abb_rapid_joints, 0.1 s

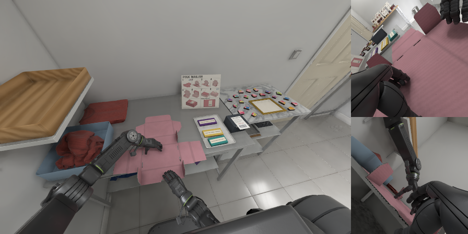R joints -28 12 -28 99 1 18 -6, 334 -18 853, 67 36 -65, 55 35 76, 50, tips 13 8 105, 18 71 105, 3 71 105, -10 71 102, -23 73 92. L joints 41 18 -55 63 78 -60 -65, 517 40 853, 1 -2 -100, -4 100 -2, 80, tips 13 8 104, 18 -86 105, 3 -84 104, -11 -85 102, -23 -82 89. Torso joints 848. Base. Camera 128 -17 1522, 69 -15 -70, -21 -98 0
T_ROB_R: MoveAbsJ [-28.4,11.9,-27.5,98.7,0.6,18.1,-6.1], vmax, fine, tool0;
T_ROB_R: g_MoveTo 50.2;
T_ROB_R: Set_thumb [12.5,7.7,104.5];
T_ROB_R: Set_index [17.6,70.6,105.5];
T_ROB_R: Set_middle [3.4,70.5,105.2];
T_ROB_R: Set_ring [-10.5,71.0,102.2];
T_ROB_R: Set_little [-23.4,72.5,92.1];
T_ROB_L: MoveAbsJ [41.3,18.3,-55.5,63.2,77.8,-60.5,-65.5], vmax, fine, tool0;
T_ROB_L: g_MoveTo 80.2;
T_ROB_L: Set_thumb [13.3,7.9,104.0];
T_ROB_L: Set_index [17.6,-85.8,105.3];
T_ROB_L: Set_middle [3.0,-83.9,103.8];
T_ROB_L: Set_ring [-10.5,-85.5,102.5];
T_ROB_L: Set_little [-23.2,-82.4,88.7];
Set_torso [848.4];
Set_base [0.0,0.0,0.0];

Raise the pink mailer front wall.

T_ROB_R: MoveAbsJ [-28.2,12.0,-27.6,98.4,0.7,17.9,-5.9], vmax, fine, tool0;
T_ROB_R: g_MoveTo 49.8;
T_ROB_R: Set_thumb [12.2,7.6,104.2];
T_ROB_R: Set_index [17.6,70.7,105.5];
T_ROB_R: Set_middle [3.4,70.4,105.3];
T_ROB_R: Set_ring [-10.5,71.1,102.3];
T_ROB_R: Set_little [-23.3,72.5,92.1];
T_ROB_L: MoveAbsJ [41.2,17.7,-55.8,61.6,77.6,-60.3,-66.2], vmax, fine, tool0;
T_ROB_L: Set_thumb [12.6,7.5,104.3];
T_ROB_L: Set_index [17.7,-85.8,105.3];
T_ROB_L: Set_middle [3.9,-86.1,105.9];
T_ROB_L: Set_ring [-10.5,-85.7,102.4];
T_ROB_L: Set_little [-23.8,-85.1,86.9];
Set_torso [847.6];
Set_base [0.1,-0.1,0.0];
